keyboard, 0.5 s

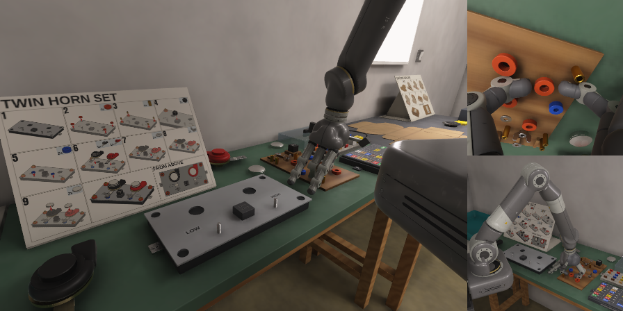R 266 315 665, -8 99 7, -68 0 -74, 36, tips 0 -31 158, 30 124 157, 0 28 160, -30 124 157. Camera 327, 0 36 93, 100 0 0

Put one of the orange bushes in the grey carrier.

> x12 thumb 0 5 0 middle 0 -8 0
